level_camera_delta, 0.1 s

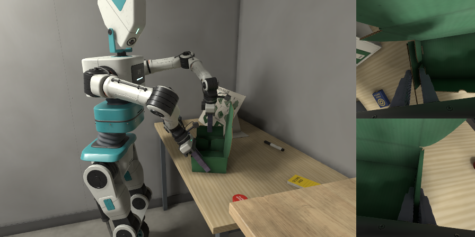R 123 538 964, 61 79 -9, -14 0 -99, 9. L 162 425 1188, 4 96 27, -14 27 -95, 20. Base. Camera 1342, -1 29 96, 100 2 0

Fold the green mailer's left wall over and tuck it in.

R500500500500500500491 L502498509494500500503 B500500500
